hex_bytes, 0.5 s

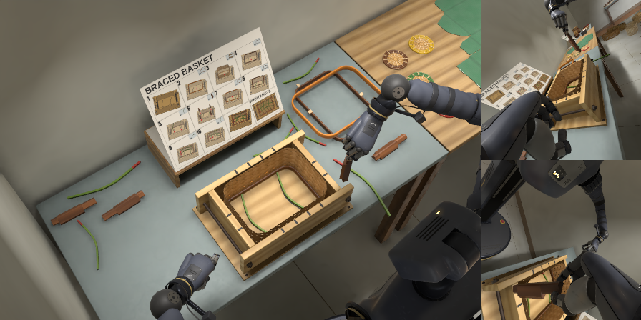R 306 1337 829, -34 94 11, -37 -3 -93, 7, tips 15 31 124, 16 62 126, 7 45 63, -10 43 56, -22 42 51. L -83 1449 522, 15 95 27, -46 31 -83, 6, tips 18 -32 107, 18 -62 108, 6 -43 74, -10 -40 66, -22 -39 59. Base. Camera 2410, 0 86 52, 100 0 0

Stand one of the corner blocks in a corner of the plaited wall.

79893796973281C5ECFFF7FC7CA81A7F282B819800800800800800800800800800800800800800800800F02800800800800800800800800800800800800800800800800800800
